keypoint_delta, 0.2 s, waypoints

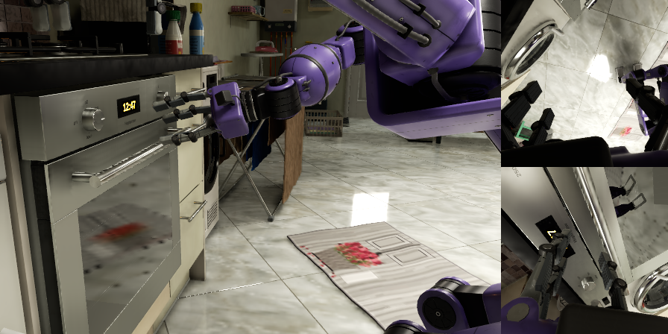R -172 161 929, -97 25 7, 15 76 -64, 56. L -180 -16 581, 0 100 0, 68 0 73, 128. Camera 936, 0 26 97, 100 -1 0

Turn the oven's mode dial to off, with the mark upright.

R494500463503491509491479494 L500500500
